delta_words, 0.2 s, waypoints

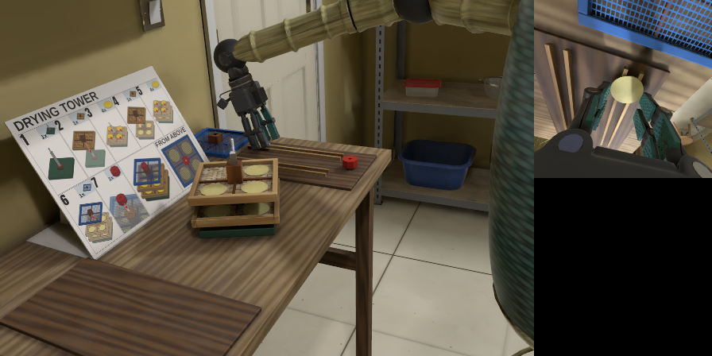R -45 521 1358, 31 94 -15, 45 -1 89, 49. Camera 560, -3 43 90, 100 7 0

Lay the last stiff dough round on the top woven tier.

R up 13 near 2 tipaway 0 close 1
